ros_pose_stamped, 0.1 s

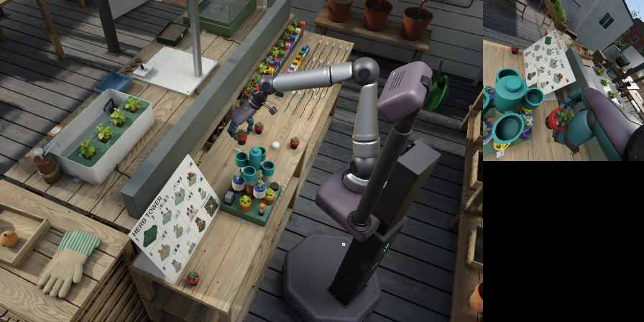R 493 257 326, 0 0 -100, 27 96 0, 40, tips 15 18 124, 24 73 125, 6 73 125, -10 42 56, -22 41 51. Base. Camera -344 1018 1461, 48 -44 -75, -65 -76 3
pose: {position: {x: 0.4931, y: 0.2570, z: 0.3256}, orientation: {x: 0.136, y: 0.991, z: -0.002, w: 0.002}}
gripper: {position: 0.0400}
thumb: {thumb_x: 0.0147, thumb_y: 0.0179, thumb_z: 0.1241}
index: {index_x: 0.0236, index_y: 0.0732, index_z: 0.1252}
middle: {middle_x: 0.0059, middle_y: 0.0725, middle_z: 0.1252}
ring: {ring_x: -0.0104, ring_y: 0.0421, ring_z: 0.0563}
little: {little_x: -0.0219, little_y: 0.0414, little_z: 0.0510}
base: {forward: 0.0000, left: 0.0000, turn_left: 0.000}

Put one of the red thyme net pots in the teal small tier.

pose: {position: {x: 0.4482, y: 0.2945, z: 0.3592}, orientation: {x: 0.069, y: 0.998, z: -0.002, w: -0.002}}
gripper: {position: 0.0251}
thumb: {thumb_x: 0.0157, thumb_y: 0.0295, thumb_z: 0.1223}
index: {index_x: 0.0230, index_y: 0.0669, index_z: 0.1242}
middle: {middle_x: 0.0059, middle_y: 0.0673, middle_z: 0.1238}
ring: {ring_x: -0.0101, ring_y: 0.0419, ring_z: 0.0565}
little: {little_x: -0.0215, little_y: 0.0414, little_z: 0.0509}
base: {forward: 0.0000, left: -0.0001, turn_left: 0.000}
